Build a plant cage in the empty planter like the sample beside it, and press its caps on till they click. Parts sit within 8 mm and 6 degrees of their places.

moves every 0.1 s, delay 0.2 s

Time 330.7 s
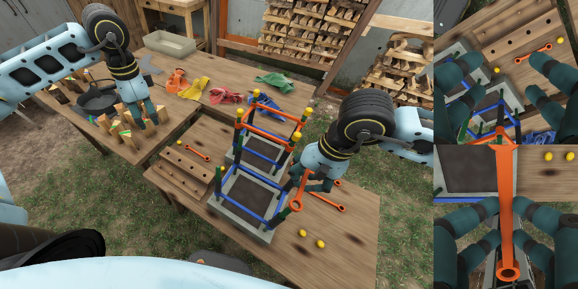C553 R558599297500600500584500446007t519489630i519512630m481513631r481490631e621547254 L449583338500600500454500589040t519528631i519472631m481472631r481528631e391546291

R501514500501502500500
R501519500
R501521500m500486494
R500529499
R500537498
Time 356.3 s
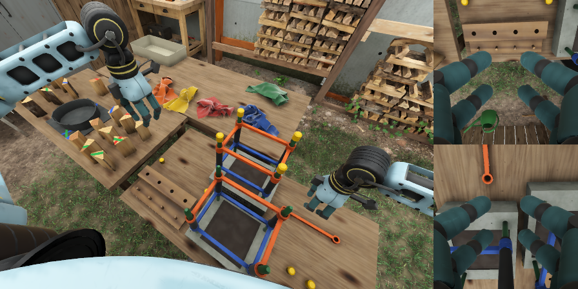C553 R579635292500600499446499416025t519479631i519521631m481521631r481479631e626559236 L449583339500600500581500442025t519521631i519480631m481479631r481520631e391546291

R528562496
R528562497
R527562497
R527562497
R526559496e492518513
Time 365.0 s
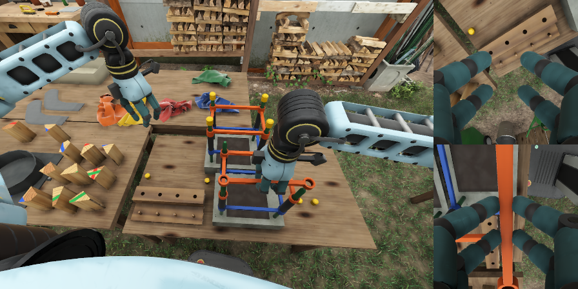C553 R532599296500600500494500400007t519489630i519512630m481512630r481489630e606549274 L449583338500600500581500442025t519521631i519480631m481479631r481520631e392546291

R501518498
R500519498
R500524499
R500529499
R501533499500499500500
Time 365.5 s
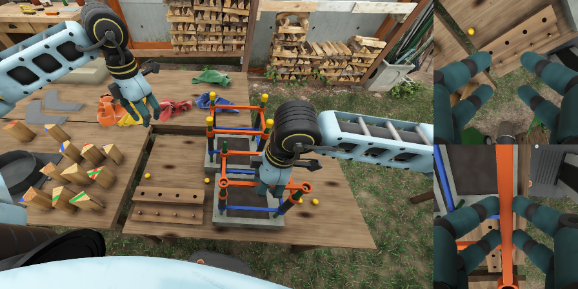C553 R532607296500600500492500400007t519489630i519512630m481512630r481489630e606553274 L449583338500600500581500442025t519521631i519480631m481479631r481520631e391546291

R501533498
R501528498m500487494r500512495
R500520498
R500510498
hold
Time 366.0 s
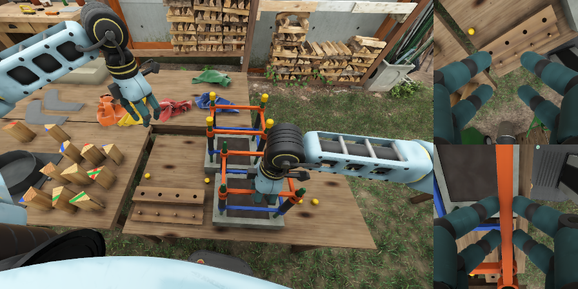C553 R532619296500600499493499400007t519489630i519512630m481512630r481489630e605559274 L449583338500600500581500442025t519521631i519480631m481479631r481520631e391546291

hold
R501500499
hold
Rt500505498i500490496m500490496r500509496 L500501499t500506500i500494500m500494500r500506500
R500499499t500502500i500497499m500497499r500503499 L497509500
R500497499t500499500i500501500m500501500r500499500 L493519501
R500487499t500497500i500503500m500503500r500497500 L488533503
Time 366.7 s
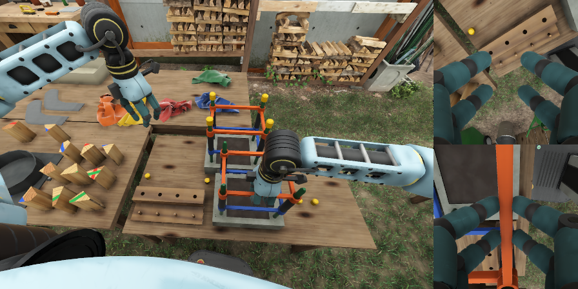C553 R532621296500600500493500400007t519488630i519512630m481512630r481489630e605560274 L449583339500600500581500442030t519524631i519477631m481477631r481523631e391546291

R501475499t500495500i500505500m500505500r500495500 L484545504500499500500
R504460499t500493500i500507500m500507500r500492500 L481553505
R510450501m500505500 L480556505
R527453505r500496500 L479557506501499500500
R545463509 L479558506
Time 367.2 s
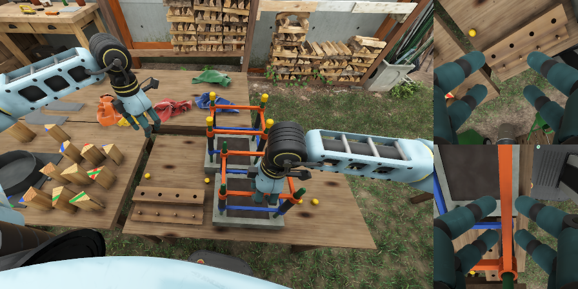C553 R534609296500600500493500400022t519481631i519519631m481519630r481481631e607554273 L442603341500600499582500442037t519527631i519474631m481473631r481526631e388551287

R559472511m500501500 L480558506
R564475512 L480558506501499500500
R564476513e525488460 L479558506
R563477513 L478558506e504511504
R563477513 L478558506501499500500
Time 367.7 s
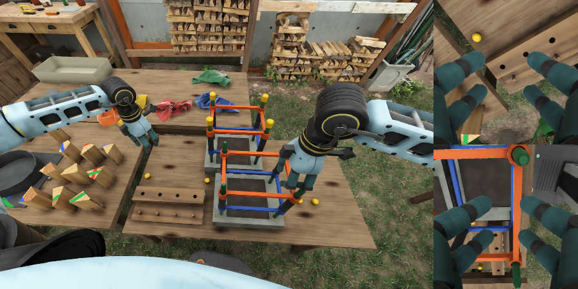C553 R553596301499600500493500400025t519480631i519521631m481521630r481480631e619549258 L433626344500600499582500443037t519527631i519474631m481473631r481526631e387557285

R563476513 L478558506
R561478512 L479558506
R556480512 L480558507501499500500
R544484509 L480558507
R532489506 L480558507
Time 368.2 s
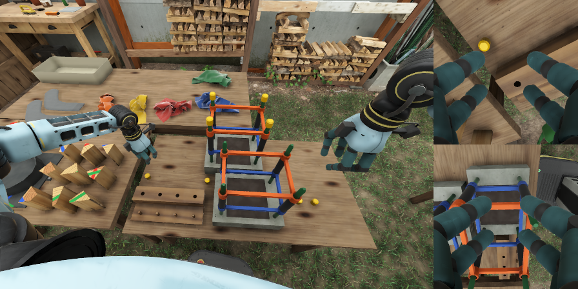C553 R580586307499600500493500400025t519480631i519521631m481521630r481480631e625546245 L424652347500600499583499444037t519527631i519474631m481473631r481526631e391564288

R517493503 L481555506
R508497500 L483550505501499501500
R502499499 L487538504
L491526503
L496513501
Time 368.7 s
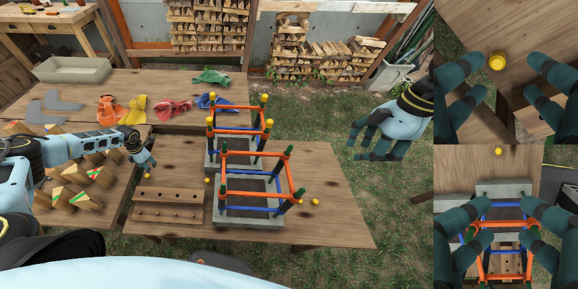C553 R591582309500600500493500400025t519480631i519521631m481521630r481480631e625546243 L415678350500600499584499445037t519527631i519474631m481473631r481526631e399575293

L499505500
hold
hold
hold
hold
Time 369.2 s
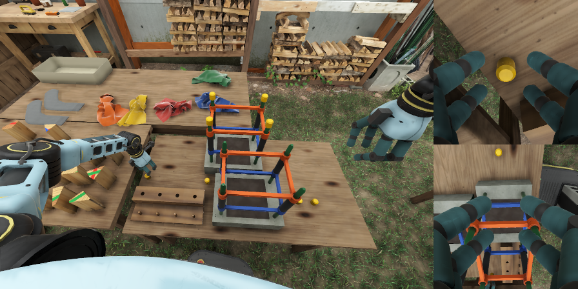C553 R591583309500600500493500400025t519480631i519521631m481521630r481480631e625546243 L414682351500600500584500446037t519527631i519474631m481473631r481526631e401577293

L500499500
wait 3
L501507499
L501516499
L500524498
L498527498t500494500i500505500m500506500r500495500
L496526498500500499500t500497500i500502500m500502500r500498500
L496521499t500495499i500507499m500507498r500493499
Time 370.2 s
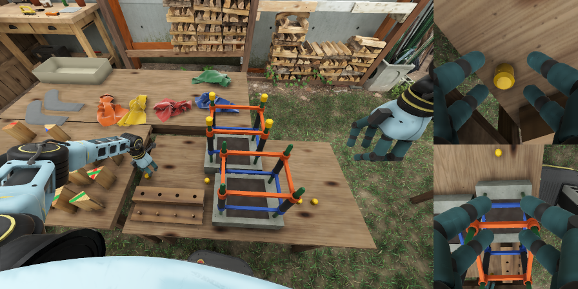C553 R590583309500600500493500400025t519480631i519521631m481521630r481480631e624546244 L414688351499600500584501445035t519525631i519474631m481476631r481526631e405582295

L497512499t500492498i500513497m500512496r500487497
L497505498t500490497i500516495m500514495r500484495
Li500512496r500487496
Lt500495499i500507498m500511497r500487496
Lm500511496
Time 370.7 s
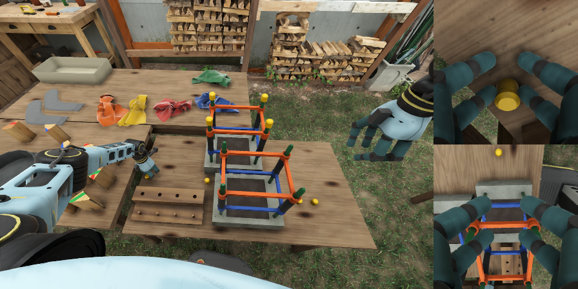C553 R591583309500600500493500400025t519480631i519521631m481521630r481480631e625546243 L414693351499600500584500445010t519515629i519488628m481484629r481519630e410586295

L498499498t500499500i500501500
L498490498
L500479498m500511496
L511466496500497499500r500487496
L525459492500495499500
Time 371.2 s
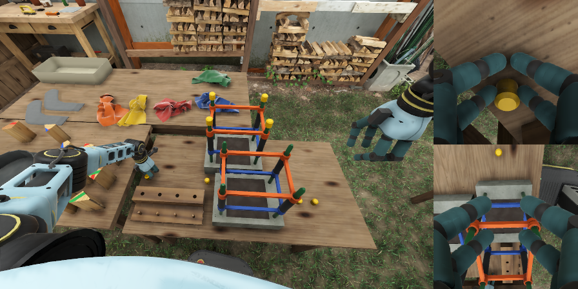C553 R591583309500600500493500400025t519480631i519521631m481521630r481480631e625546243 L414691351500600500584500445003t519512628i519493626m481484630r481519630e407584295

L537457487500493500500e479470499
L544456483500492500500
L545455478500492500500
L543454475499493499500
L541453474499493499500
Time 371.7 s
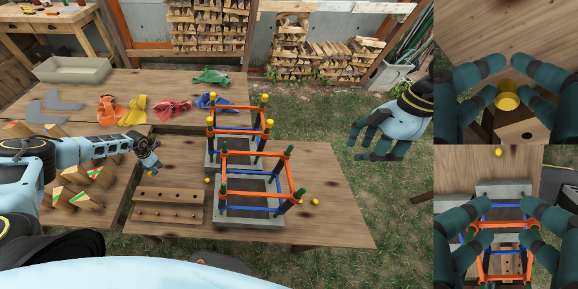C553 R591583309500600500493500400025t519480631i519521631m481521630r481480631e625546243 L429673346500600501589501454003t519512628i519493626m481484630r481519630e397571293

L541452474499493500500
L541452474499493500500
L541453474499493500500
L541453474499493500500
L541453475500493500500
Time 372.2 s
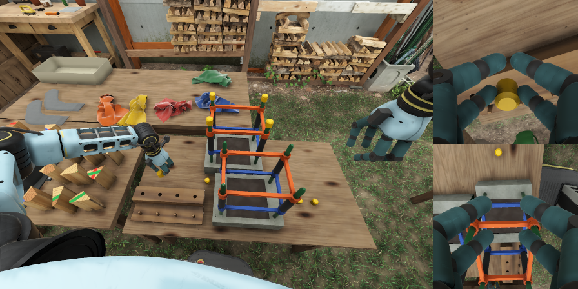C553 R591583309500600500493500400025t519480631i519521631m481521630r481480631e625546243 L445655336500600501593500462003t519512628i519493626m481484630r481519630e393565291

L541453474500493500500
L541453474499493500500
L541452474499493500500e514488517
L541452474499493500500e517489519
L540453474499493500500e522489521
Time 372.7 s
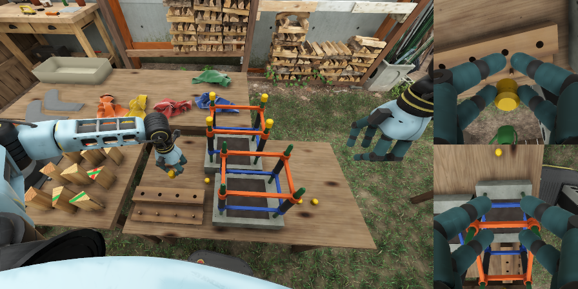C553 R591583309500600500493500400025t519480631i519521631m481521630r481480631e625546243 L463634326500600501596500472003t519512628i519493626m481484630r481519630e396561295

L540453473499493500500
L540453474499493500500
L541453474500493500500
L541454474500493500500
L541456474500493499500
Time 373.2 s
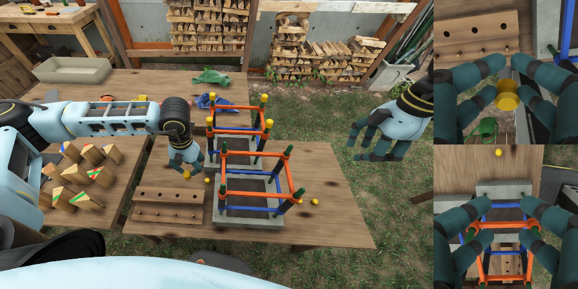C553 R591583309500600500493500400025t519480631i519521631m481521630r481480631e625546243 L483612314500600500599500484003t519512628i519493626m481484630r481519630e407556305

L543466475499494499500
L544477477499494500500
L537488482499496500500
L527495487500497500500e530495509
L514499492e515497504
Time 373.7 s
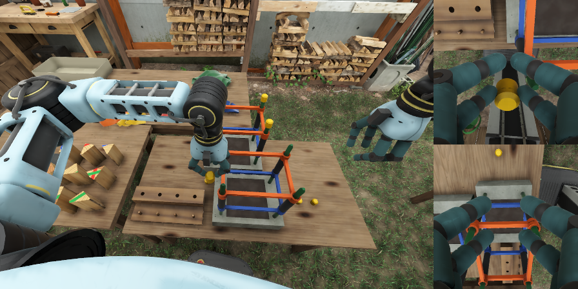C553 R591583309500600500493500400025t519480631i519521631m481521630r481480631e625546243 L500598305499600500600501493003t519512628i519493626m481484630r481519630e426551314

L505500496500499499500e506498501
hold
hold
hold
hold
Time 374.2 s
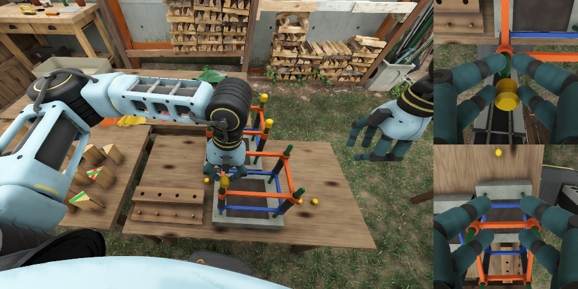C553 R591583309500600500493500400025t519480631i519521631m481521630r481480631e625546243 L506598302500600500600500495003t519512628i519493626m481484630r481519630e431550314

hold
R499499499 L498500499
L497500499
hold
hold
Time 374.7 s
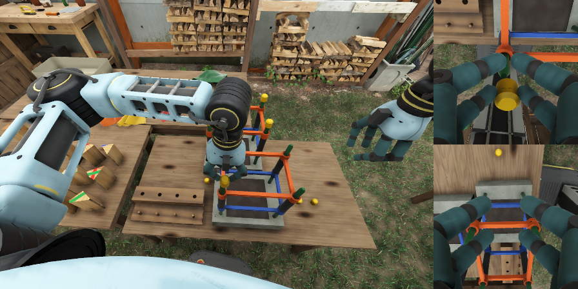C553 R591583309500600500493500400025t519480631i519521631m481521630r481480631e625546243 L505598302500600500600500495003t519512628i519493626m481484630r481519630e430550314

hold
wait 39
L498500501499500499500
L497501504
L497506504499500499500
L497512502
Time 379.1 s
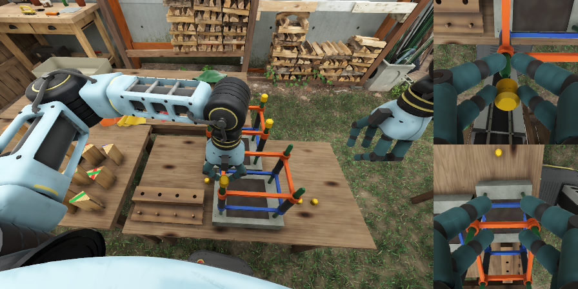C553 R591583309500600500493500400025t519480631i519521631m481521630r481480631e625546243 L505598303501600499600499495003t519512628i519493626m481484630r481519630e429550314

L498516500
L499517499
L499515499
L499512498
L499507498
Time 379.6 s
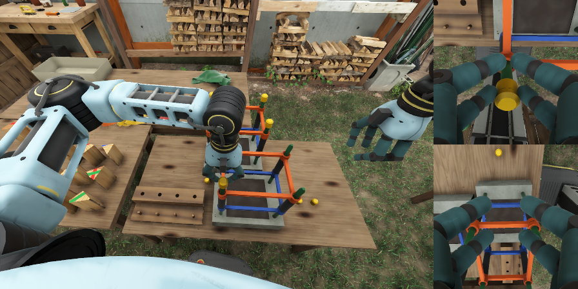C553 R591583309500600500493500400025t519480631i519521631m481521630r481480631e625546243 L505604303501600499600499495003t519512628i519493626m481484630r481519630e428554314

hold
L499501499
hold
hold
hold
hold
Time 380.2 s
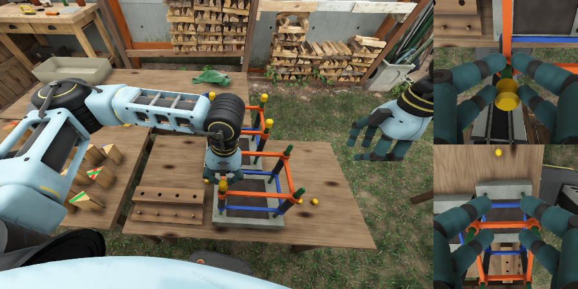C553 R591583309500600500493500400025t519480631i519521631m481521630r481480631e625546243 L505606303501600499600499495003t519512628i519493626m481484630r481519630e428554314

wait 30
L499502498t500502501i500497501m500508497r500490497
L499508493t500508502i500490503m500499500r500498499
L499516487t500513502i500484504m500492501r500505500
L499526483501500501500t500512502i500484504m500490501r500507501
L499532482i500489502m500490501r500508501
L500534487m500495501r500504501
L499535493
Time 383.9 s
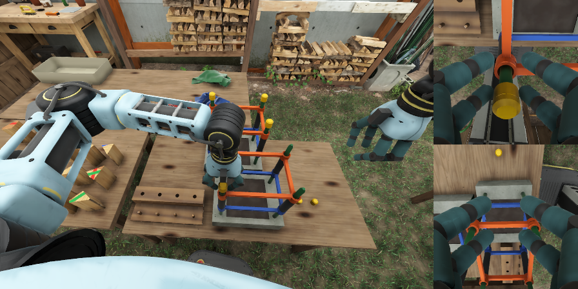C553 R591583309500600500493500400025t519480631i519521631m481521630r481480631e625546243 L505613299500600499600500495031t519524631i519478631m481477631r481524631e430558314

L499530497
L498523499
L499518499m500501500
L499515499
L498514499
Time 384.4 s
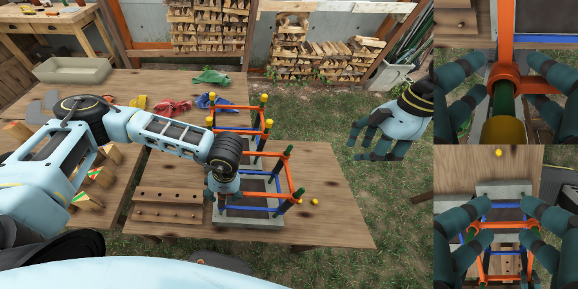C553 R591583309500600500493500400025t519480631i519521631m481521630r481480631e625546243 L505626297500600500600500495036t519526631i519474631m481473631r481526631e431564313

hold
hold
hold
hold
hold
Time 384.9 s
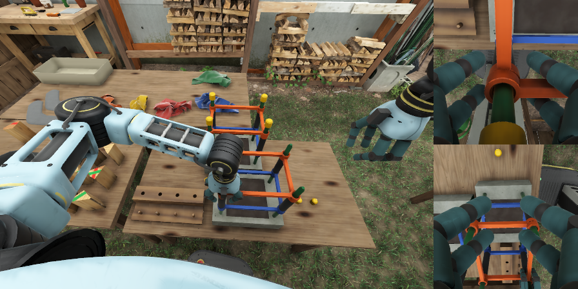C553 R591583310500600500493500400025t519480631i519521631m481521630r481480631e625546245 L505626298501600500600499495036t519526631i519474631m481474631r481526631e431564314

L497504500
L497493500
L498478501
L499462501
L499456504
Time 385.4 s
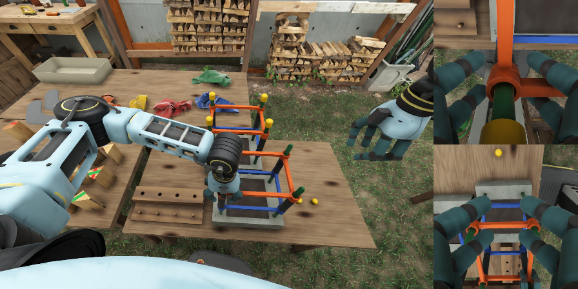C553 R591583310500600500493500400025t519480631i519521631m481521630r481480631e625546243 L505623297500600499600500495036t519526631i519474631m481474631r481526631e430563313

L499461508t500494500i500506500m500507500r500494500
L499471510t500498500i500502500m500503500r500498500
L500480510t500495499i500507498m500508498r500492498
L499489507t500495500i500505500m500506500r500495500
Lm500505500r500495500
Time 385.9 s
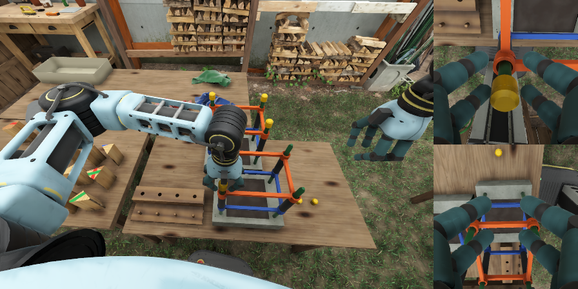C553 R591582309500600500493500400025t519480631i519521631m481521630r481480631e625546243 L505608301500600500600500495029t519523631i519478631m481478631r481523631e430556314

L499498500t500496500i500503501m500499500r500501500
Lt500496500i500504501r500501500
Lt500498499i500503499m500506498r500495498
L499499499t500495498i500508497m500513497r500488497
L499496499t500492497i500513495m500518495r500483495
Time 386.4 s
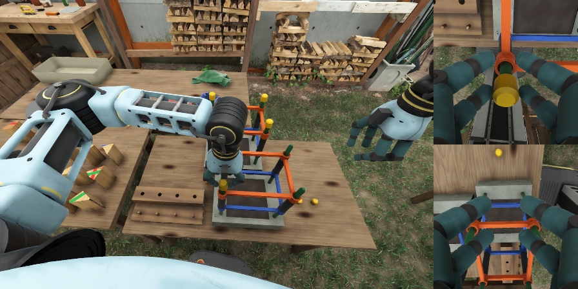C553 R591583309500600500493500400025t519480631i519521631m481521630r481480631e625546243 L505607302500600500600500495016t519516631i519484631m481480631r481521631e430555314

L499493499m500517494
L499493499i500507497
hold
Lt500506503i500490504m500502500r500496500
Lm500503500r500495500
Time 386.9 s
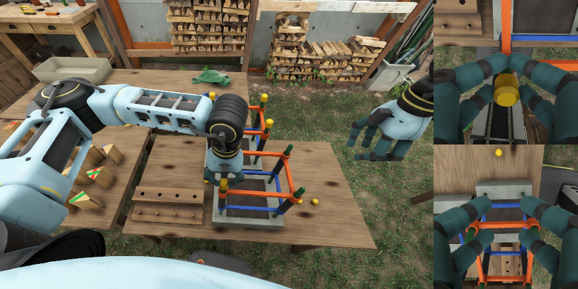C553 R591583309500600500493500400025t519480631i519521631m481521630r481480631e625546243 L505605302500600500600500495000t519509628i519494627m481483631r481519631e430554314

Lr500493500
Lm500505499r500492499
Lm500506498r500492498
Lm500507497r500492497
L498500499m500508497r500491497
L498503499m500509497r500491497
L498506500t500507500i500494500m500504497r500497497
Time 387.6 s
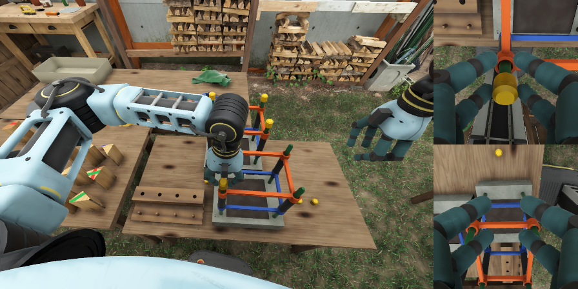C553 R591583309500600500493500400025t519480631i519521631m481521630r481480631e625546243 L505605302500600500600500495013t519515631i519485631m481481632r481518632e430554314

L499505500t500511500i500489500m500498497r500503497
L499500500t500510500m500496498r500504497
L499488499m500496498r500505498
L497478500500499500500t500505500i500495500m500494500r500507500
L491473503501493500500t500515500i500485500m500482501r500518501
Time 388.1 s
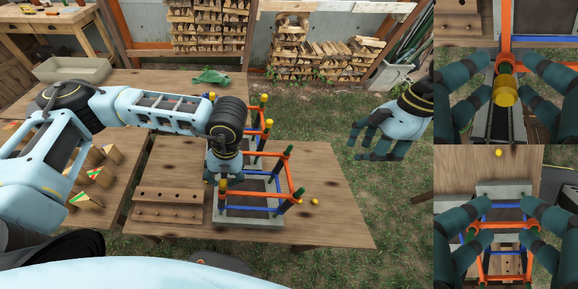C553 R591583309500600500493500400025t519480631i519521631m481521630r481480631e625546243 L505606302500600500600500495034t519525631i519475631m481477630r481522629e430555314

L485474507500486500500t500524500i500476500m500474501r500526501
L479480511500480500500m500478501r500522501
L477488515500478500500e477492493
L476497517500477500500r500506500
L476503518500477500500
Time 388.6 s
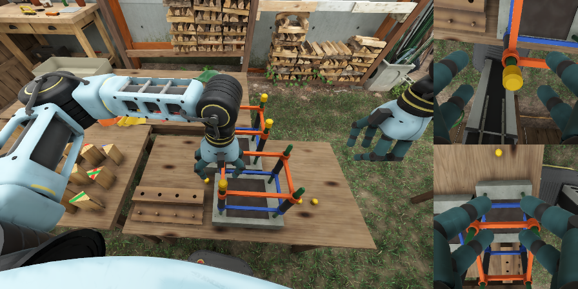C553 R591583309500600500493500400025t519480631i519521631m481521630r481480631e625546243 L500596305500600500599500512079t519548631i519454631m481454631r481546631e423550313

L476507518500477500500
L476508518500477501500
L476509519500477501500
L476509519500477501500
L476509519500477500500
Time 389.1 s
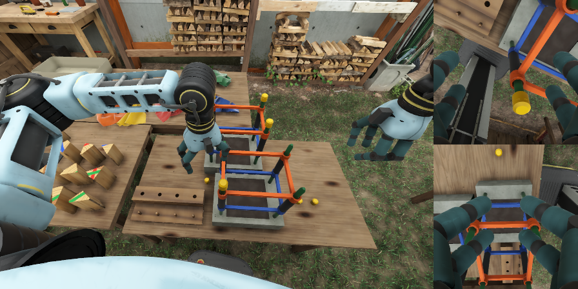C553 R591582309500600500493500400025t519480631i519521631m481521630r481480631e625546243 L490598313500600500589500546084t519550631i519450631m481450631r481550631e413551308

L476509518501477500500
L476509518501477500500
L477510518501477500500
L479511517500477500500
L482513516500477501500
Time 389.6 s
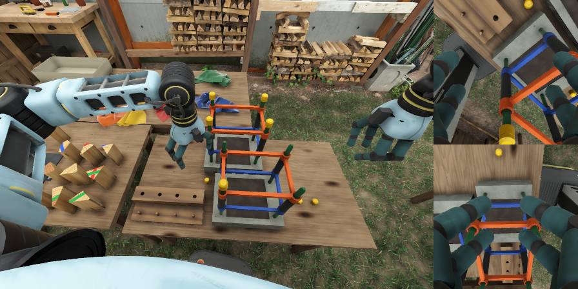C553 R591582309500600500493500400025t519480631i519521631m481521630r481480631e625546243 L480602322500600500567500574084t519550631i519450631m481450631r481550631e405552303

L485516514500477501500
L489519512500477500500
L493523509500477500500
L496525508501477500500
L499528506501477500500e504506502
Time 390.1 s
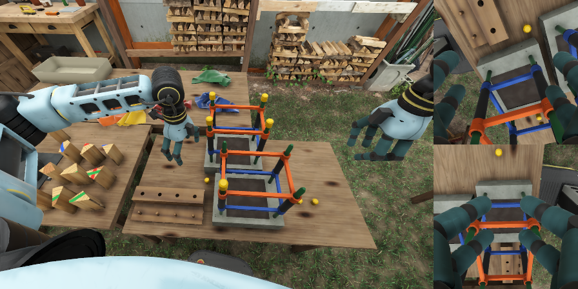C553 R591582309500600500493500400025t519480631i519521631m481521630r481480631e625546243 L473610329500600499534501594084t519550631i519450631m481450631r481550631e402555301

L501529505501477500500e506508503
L502530504500477500500
L503530503500477500500
L503530503500477500500
L503530504501477500500
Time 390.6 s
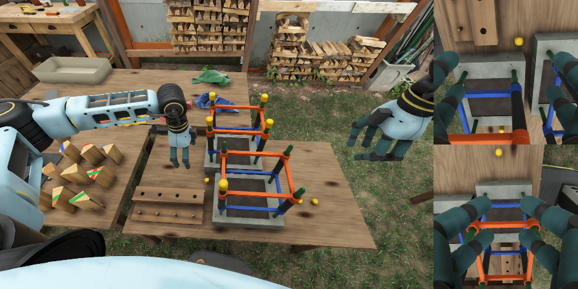C553 R591583309500600500493500400025t519480631i519521631m481521630r481480631e625546243 L473623332500600499499501600084t519550631i519450631m481450631r481550631e403560302

L503531503501477500500
L502531504501477500500
L503530504501477500500
L503530504500477499500
L503530504500477499500
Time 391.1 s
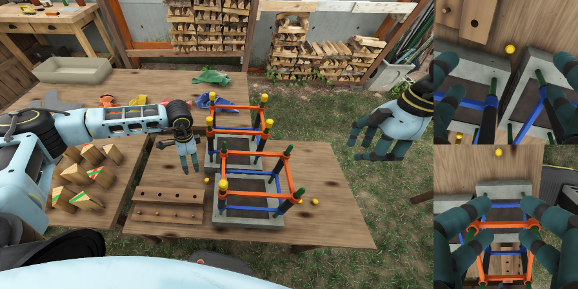C553 R591582309500600500493500400025t519480631i519521631m481521630r481480631e625546243 L475637334500600500465500593084t519550631i519450631m481450631r481550631e407566303

L503531504501477500500
L502531504501477500500
L502531503501477500500
L502530503500477500500
L503530504501477500500
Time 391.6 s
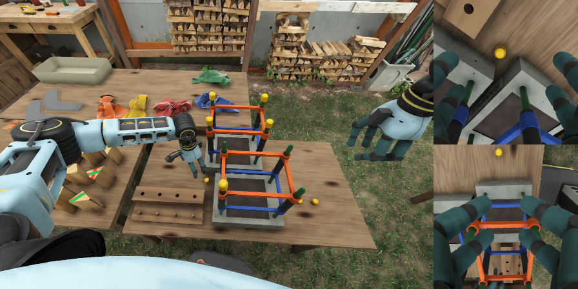C553 R591583309500600500493500400025t519480631i519521631m481521630r481480631e625546243 L476651337500600500434500575084t519550631i519450631m481450631r481550631e411572303

L503530504501477500500e513513501
L503530504501477500500e514513501
L503530504501477500500
L502530504500477499500
L502530504500477499500
